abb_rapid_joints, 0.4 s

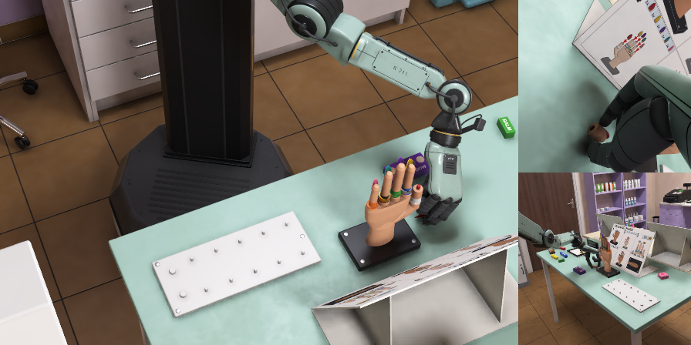R joints -70 47 35 -42 -75 54, 436 592 20, 11 -34 -93, 95 32 0, 15, tips 20 32 149, 20 80 150, 8 52 89, -13 48 79. Torso joints 669. Base. Camera 1562 367 1562, -60 -8 -79, -14 99 1
MoveAbsJ [-70.3,46.5,34.5,-42.0,-74.7,53.9], vmax, fine, tool0;
g_MoveTo 14.6;
Set_thumb [19.5,32.3,148.6];
Set_index [20.1,80.2,150.2];
Set_middle [8.3,51.8,88.9];
Set_ring [-13.2,48.4,79.3];
Set_torso [669.1];
Set_base [0.0,0.0,0.0];

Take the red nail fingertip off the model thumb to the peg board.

MoveAbsJ [-70.3,46.5,34.3,-42.0,-74.6,53.9], vmax, fine, tool0;
g_MoveTo 6.4;
Set_thumb [19.5,37.3,148.7];
Set_index [21.2,73.1,150.4];
Set_middle [8.2,52.0,89.1];
Set_ring [-13.3,49.0,78.6];
